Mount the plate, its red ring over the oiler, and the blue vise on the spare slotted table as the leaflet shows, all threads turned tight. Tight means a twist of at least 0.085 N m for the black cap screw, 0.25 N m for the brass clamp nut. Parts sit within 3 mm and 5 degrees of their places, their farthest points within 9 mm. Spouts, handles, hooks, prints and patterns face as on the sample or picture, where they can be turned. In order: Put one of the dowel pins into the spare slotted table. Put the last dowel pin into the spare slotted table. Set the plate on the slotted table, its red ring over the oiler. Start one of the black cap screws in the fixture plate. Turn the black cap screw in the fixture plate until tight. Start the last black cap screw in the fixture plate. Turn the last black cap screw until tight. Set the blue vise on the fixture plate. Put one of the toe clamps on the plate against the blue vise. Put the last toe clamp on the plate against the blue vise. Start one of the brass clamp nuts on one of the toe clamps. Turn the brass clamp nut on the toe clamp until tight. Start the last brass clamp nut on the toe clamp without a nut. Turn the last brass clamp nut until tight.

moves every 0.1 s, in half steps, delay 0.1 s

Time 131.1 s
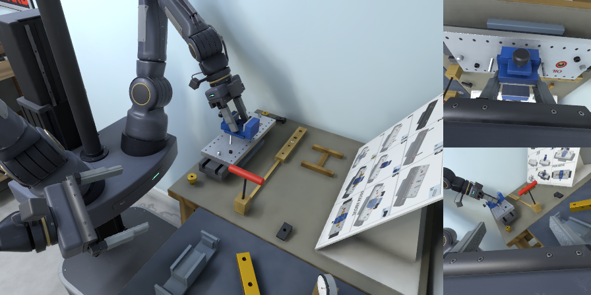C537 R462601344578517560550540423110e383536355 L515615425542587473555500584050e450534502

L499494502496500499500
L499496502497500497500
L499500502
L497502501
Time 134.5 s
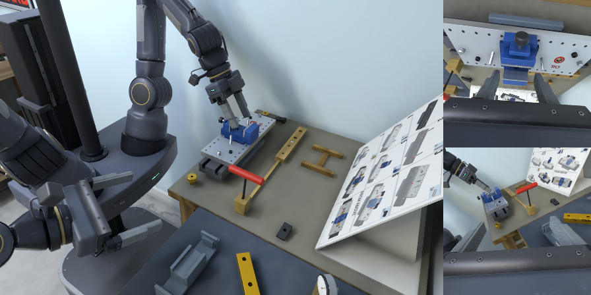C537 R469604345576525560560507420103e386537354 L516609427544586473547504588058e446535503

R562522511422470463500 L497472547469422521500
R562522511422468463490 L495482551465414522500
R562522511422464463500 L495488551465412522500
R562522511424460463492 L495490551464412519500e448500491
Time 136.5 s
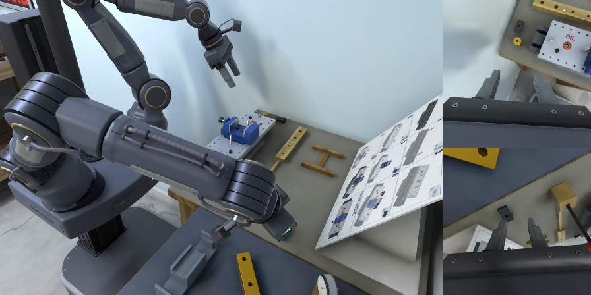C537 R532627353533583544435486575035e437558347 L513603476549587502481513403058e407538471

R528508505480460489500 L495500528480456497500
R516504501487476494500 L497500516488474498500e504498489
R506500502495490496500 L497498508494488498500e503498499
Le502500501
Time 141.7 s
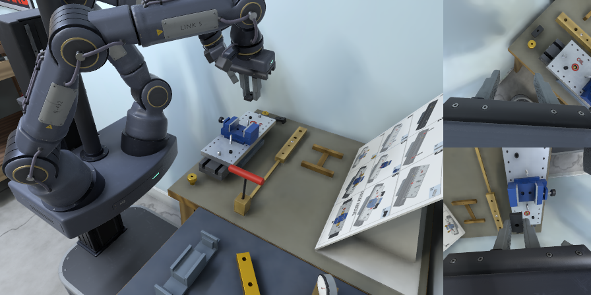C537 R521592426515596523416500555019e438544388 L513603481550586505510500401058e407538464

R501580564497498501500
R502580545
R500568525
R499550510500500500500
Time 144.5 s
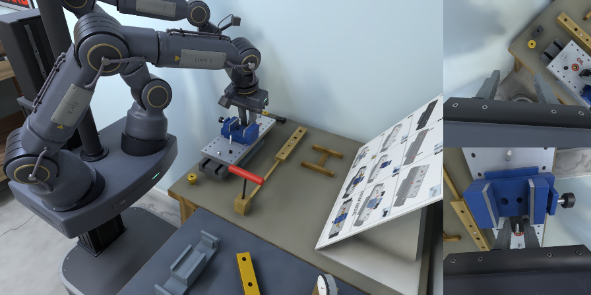C537 R522621436514597522417500555019e443549393 L512603481550586505510500401058e407538464

R498498499
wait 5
R497498501500500500511
hold
hold
R496498499
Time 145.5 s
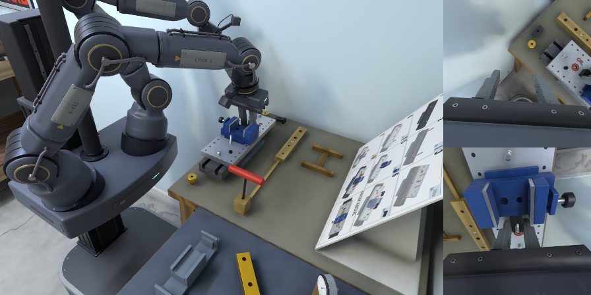C537 R522621436514597521417500555025e443549393 L513603481550586505510500401058e407538464

hold
hold
hold
R498490499 L505502498500504500500
R498476499 L515508494501508503495
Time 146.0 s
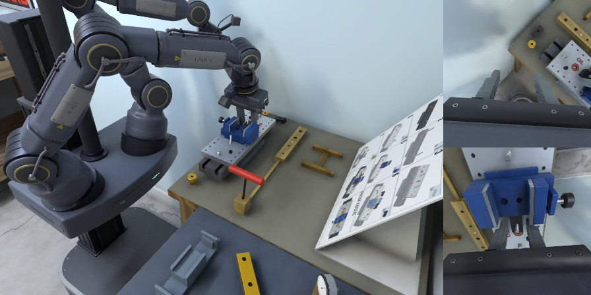C537 R522621436514597521417500555030e443548393 L513603481550586505510500401058e408538465

R496456499500502500500 L531520489503514503500
R490436492498504499500 L547530486504522506488
R476422477498512499500 L561538483506530506500
R460416461496522499500 L573546478506536506494
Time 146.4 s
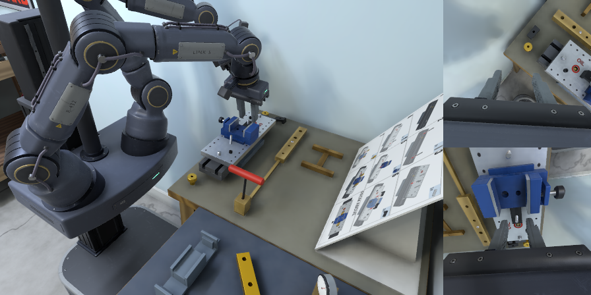C537 R521611435515597520418501557030e439545392 L521608479547588501498502400046e421532473

R445428445496530499500 L578550476506538506500
R435442436494536498500 L582550475507538504495
R433462431494538498500 L580548477507538504500
R430472432497538497500 L577546478505538504500
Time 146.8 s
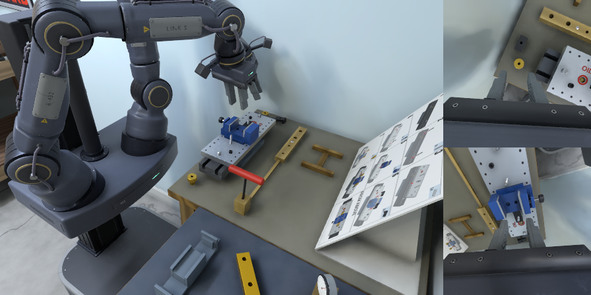C537 R510597423520597514433504574030e423536387 L537619474542590493471507405035e447531489

R431482430497538497500 L568542481504534501500
R429486429498538495500 L556534483502528501500
R429492429498538495500 L538522488502520501500
R431496430498538493500 L522512493502512501500
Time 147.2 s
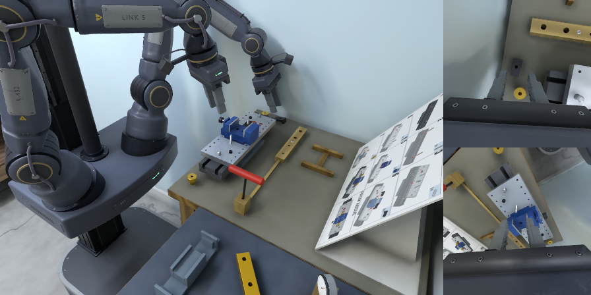C537 R496593409526596506455507589030e404531379 L551627470537592486450507414035e465537502

R431498430498538493500 L510504495501506498500
R430500427498538493500
R431504430499538491500
R431506430501538490500
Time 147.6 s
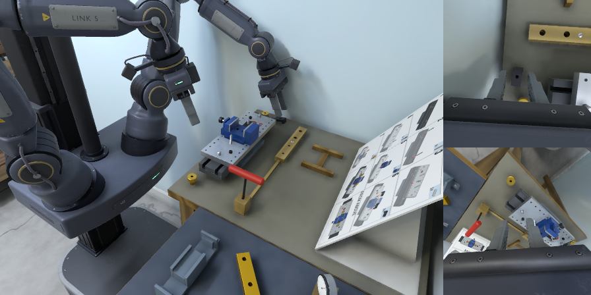C537 R482594395532595497481509598030e387531371 L553629469537592485446508416035e467538504

R431508430501538490500
R429510429501538490500
R431512430502536488500
R429512429503536486500
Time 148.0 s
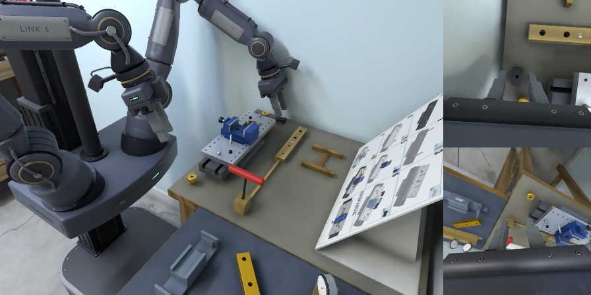C537 R468596381537592489509508599030e369536362 L553629469537592485446508416035e467538503

R431512430503536486500
R434514433503534486500e421546465
R442514442504530489500e430546470
R452512454503524491500
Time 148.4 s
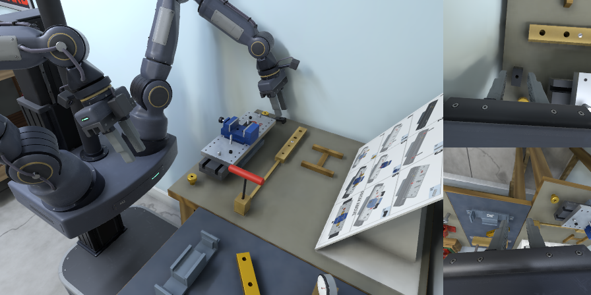C537 R455598367543588481534504594030e352545355 L553628469537592485446508416035e467538504

R467508468502518494500
R479504480501512496500
R491502490
hold
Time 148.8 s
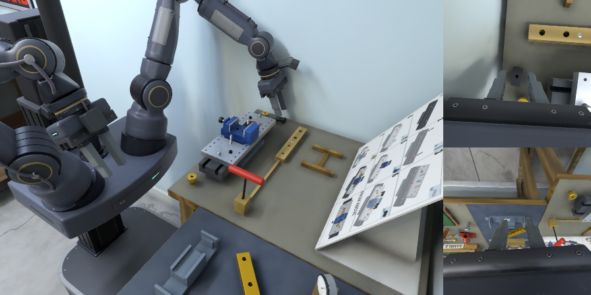C537 R449600361545587478544500590030e346550354 L553628469537592485447508416035e467538504

hold
hold
L497500501503500503500
L497500501508500507500
L500500500514502513500
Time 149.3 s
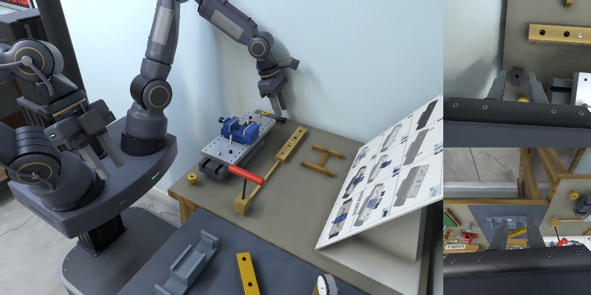C537 R448600360544587478544500590030e347550354 L553629469537592486446508416035e467538504

L500502500521502520500
L499504502526502524500
L497504503528502524500e561532508
L497504503526502524500
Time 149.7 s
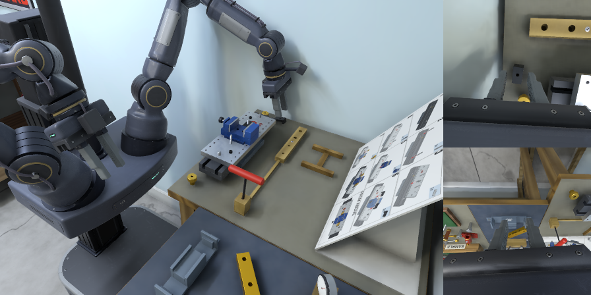C537 R448600360544587478544500590030e347550354 L553629470523597500444513419035e479543506

L497506501523502520500
L497516501514502513500
L497526501
L497528501502500501500
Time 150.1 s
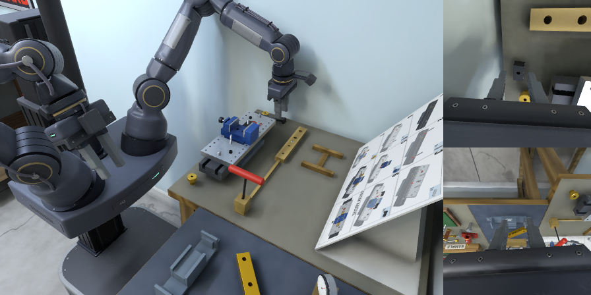C537 R449600360544587478544500590030e347550354 L553631470511599513441517421035e486548505

L498524499
L498514499
hold
hold
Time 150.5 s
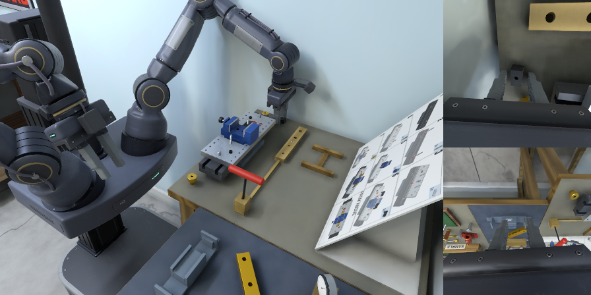C537 R449600360544587478544500590030e347550354 L553636470511598514441517421035e488549505

L497498501500500500465
hold
hold
hold
hold
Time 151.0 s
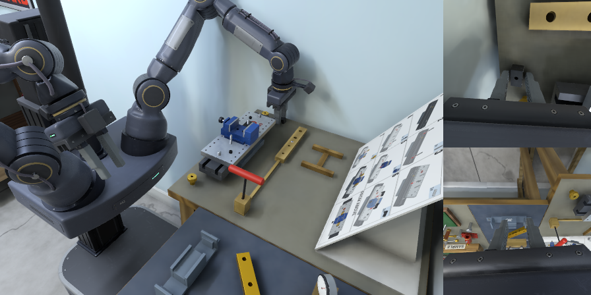C537 R449600360544587478544500590030e347550354 L553636470511598514441517421021e488549505

hold
hold
hold
L500490500
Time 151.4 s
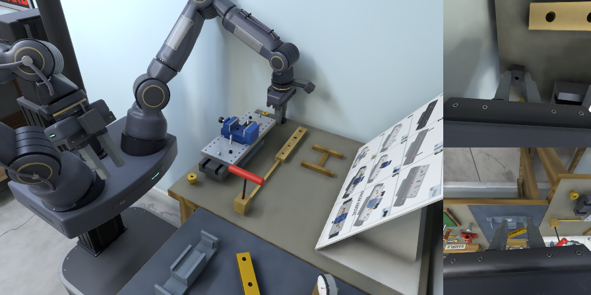C537 R448600360544587478544500590030e347550354 L553636470511598514441517421020e488549505

L498478499
L491458490500508500500
L482444479502516501500
L469432462504530501500
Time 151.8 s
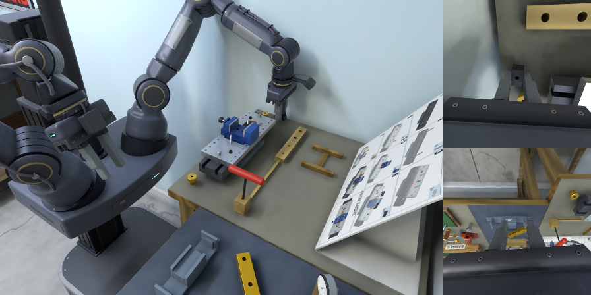C537 R449600360544587478544500590030e347550354 L551629468511598514437518425019e485547504

L455428445506542502500
L444432434506554500500
L440440429506558500500e472482490
L437450426508560501500
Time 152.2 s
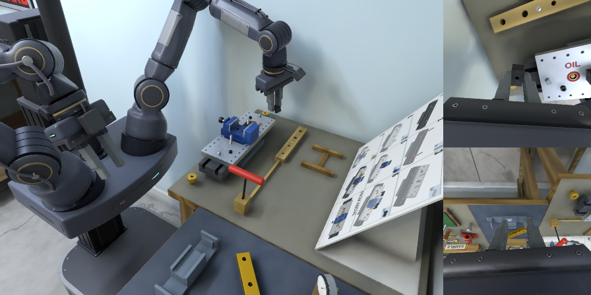C537 R448600360544587478544500590030e347550354 L541615455516598513414520452019e478542501

L437456424510560501500
L434460420512562502500
L434464420512564502500
L432474420512564502500
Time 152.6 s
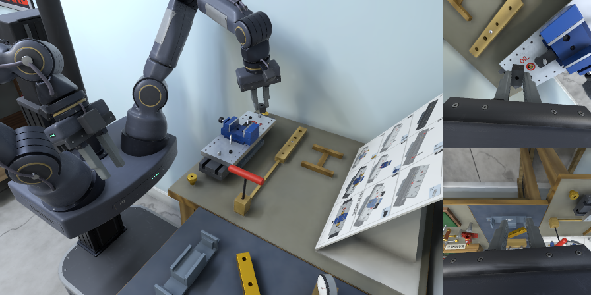C537 R448600360544587478544500590030e347550354 L528607439521597514402521496019e478540499

L431482417513566500500e540512476
L433494418515564501500
L437506424515560501500
L447524438512548502500
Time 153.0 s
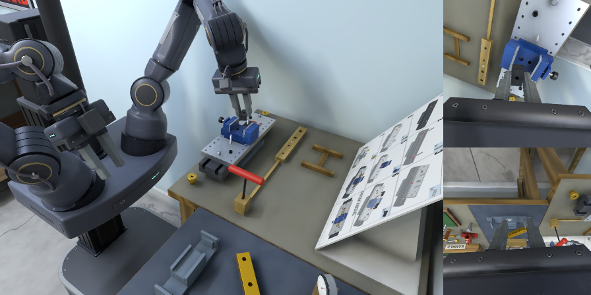C537 R448600360544587478544500590030e347549354 L514606422526596513411519542019e487543492

L462536455508534501500
L481534476504518501500
L492524493500508500500
L497512501
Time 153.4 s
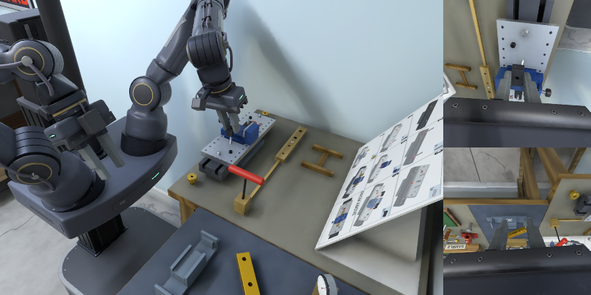C537 R448600360544587478544500590030e347549354 L509612415528595512420516557019e493546486

hold
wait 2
L497500501
L497504501501498498500
L496508501501496498500
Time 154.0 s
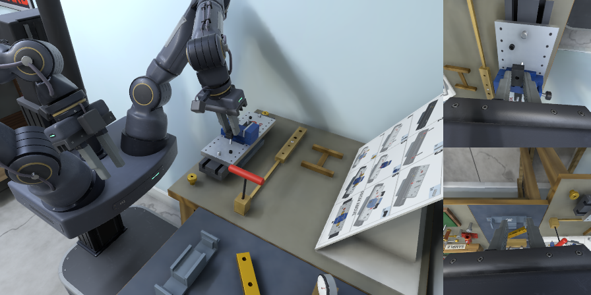C537 R448600360544587478544500590030e347549354 L509613416528595512419517557019e493546486

L497510501
L497510501
L499508504
L499512502
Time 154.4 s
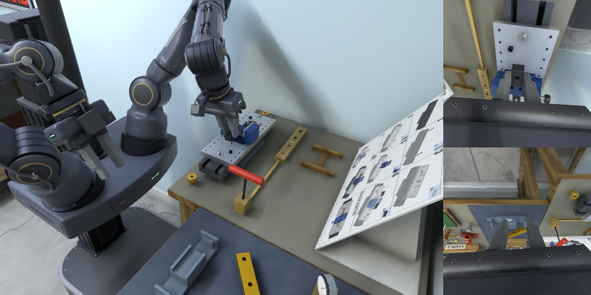C537 R448600360544587478544500590030e347549354 L508615416529595513419517555019e493546485

L499514502
L499510502
L499508502
L498508499
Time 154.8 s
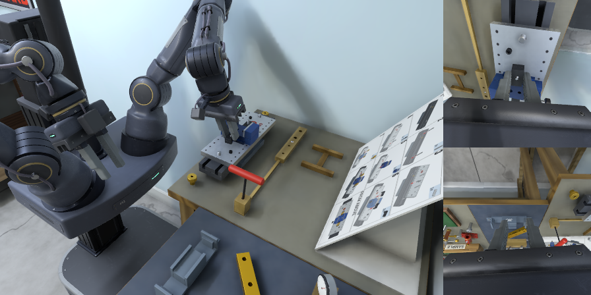C537 R448600360544587478544500590030e347549354 L509618416529595513419517556019e494547485

L498508499
L499508502
L499510502
L499510502
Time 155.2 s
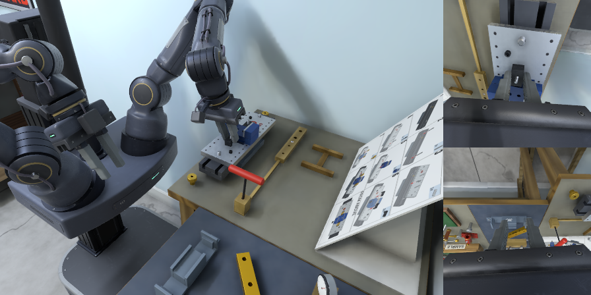C537 R448600360544587478544500590030e347549354 L509620416529595513419517556019e495547485

L499498502
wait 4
L498498499
hold
L498500499
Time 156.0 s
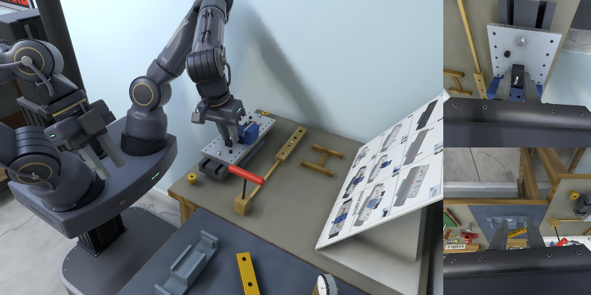C537 R448600360544587478544500590030e347549354 L509620416528595513419517556019e495547485

L499504502
L499506502
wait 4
L500504500
L498504499
L497504501
L497504503
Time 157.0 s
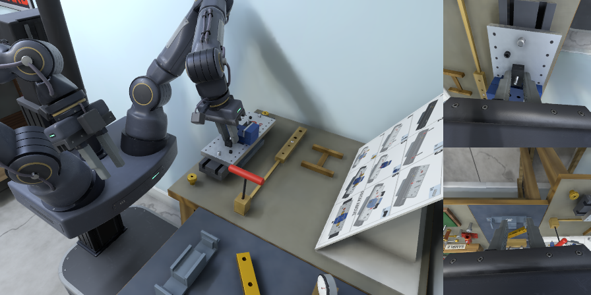C537 R448600360544587478544500590030e347549354 L509620416529595513419517555019e495547485

L499506504
hold
L499504504
L501504503
L503504503
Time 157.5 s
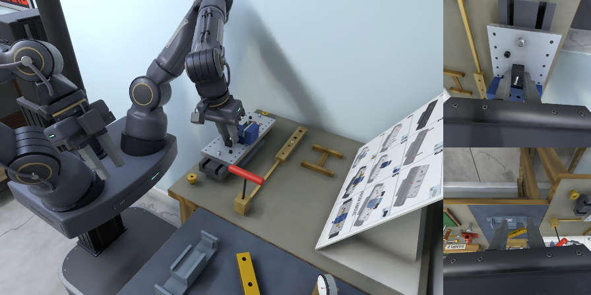C537 R448600360544587478544500590030e347549354 L509620416529595513419517556019e494547485

hold
L502506501
hold
L503504499
hold
L501506498
L499506497
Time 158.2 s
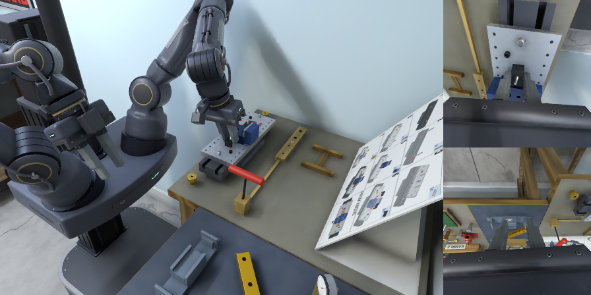C537 R448600360544587478544500590030e347549354 L509620416528595513418517555019e495547484

L497504497
hold
L496504499
L494504500
hold
L493504502
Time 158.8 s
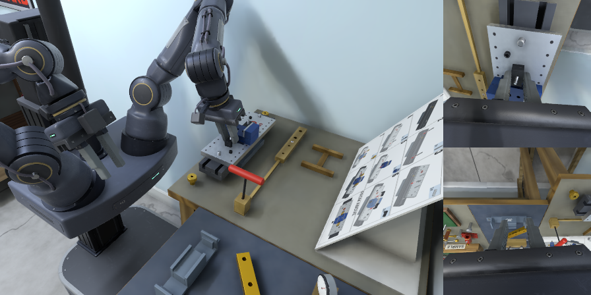C537 R449600360544587478544500590030e347549354 L509620416529595513419518555019e494547484

hold
L492504504
L494504504
L496504505
L497504508
hold
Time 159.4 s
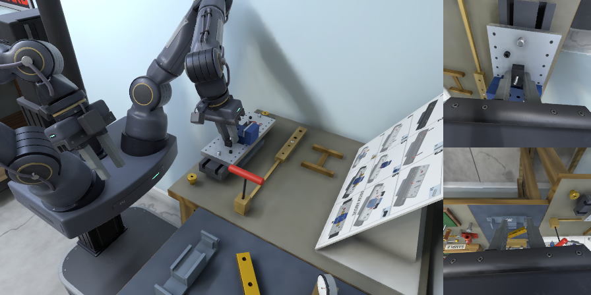C537 R448600360544587478544500590030e346550354 L508620416529595512419518556019e494547485

L500506506
L502506507
L504506508
L504506506
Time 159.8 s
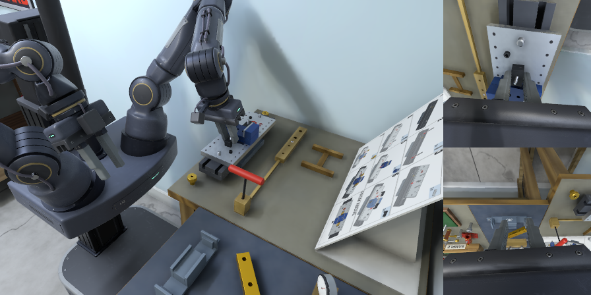C537 R448600360544587478544500590030e346549354 L509620416529595512419518556019e494547485

L506506502
L506504500
hold
L505506498
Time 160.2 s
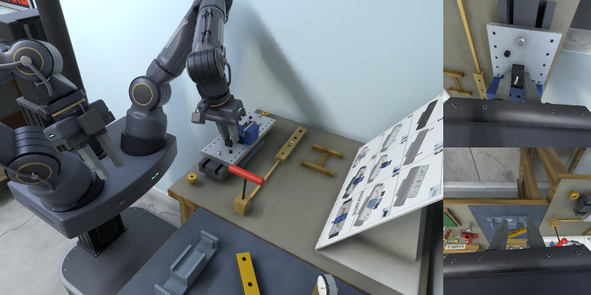C537 R448600360544587478544500590030e347549354 L509620416528595513419516556019e495547485

L506506496
L506506494
L505504491
L503504491
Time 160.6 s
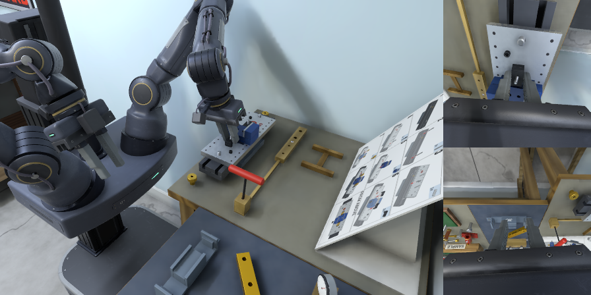C537 R448600360544587478544500590030e347549354 L509620416528595514418516556019e495547484

L500504494
L499504497496500499500
L497504501496498499500
L496504505
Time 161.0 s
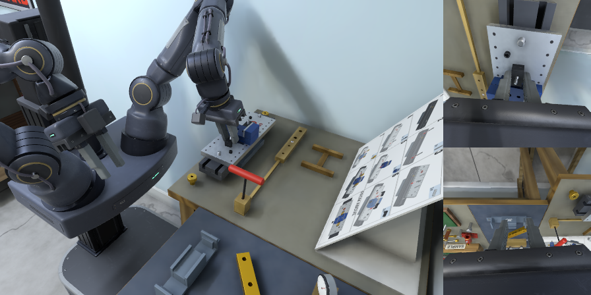C537 R448600360544587478544500590030e347549354 L509620416528595513418516555019e495547484

L496504505
hold
L498506506
hold
L497504503499502502500
L494506504
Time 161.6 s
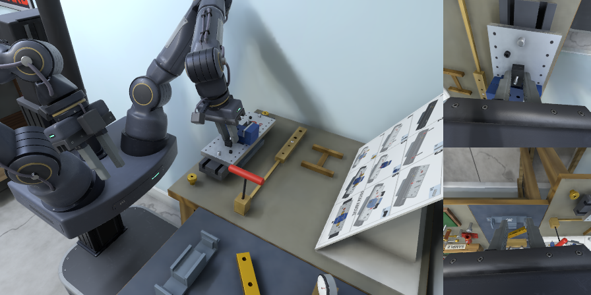C537 R448600360544587478544500590030e347549354 L508620416529595512418518555019e494546485

hold
L492504506
L490504505
L487506506
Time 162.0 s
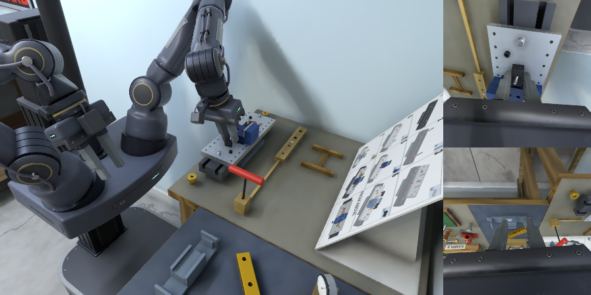C537 R449600360544587478544500590030e347550354 L508620416529595512419518555019e494546485

L489506507501500503500
L497498501500500500500
hold
hold
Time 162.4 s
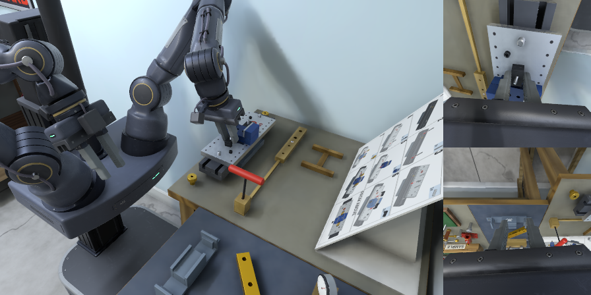C537 R448600360544587478544500590030e346550354 L508620416530595512419519555019e493546485

hold
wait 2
L497500503504500506500
L497500503508500509500
L499500502511500512500
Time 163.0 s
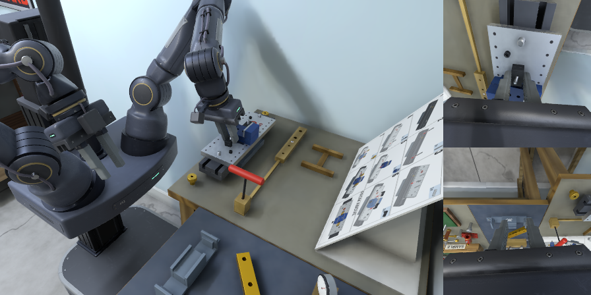C537 R448600360544587478544500590030e347549354 L508620416528595514418516556019e495547484

L499500502509500510500
L499502502
L497502501
L497504501
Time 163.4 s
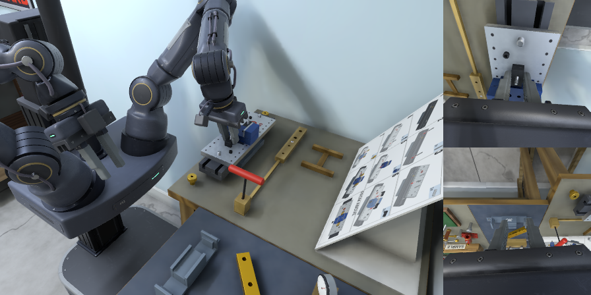C537 R448600360544587478544500590030e347549354 L509620416523596518418509556019e497548482

L497506501
L499498502
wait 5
L497500501500500500511
hold
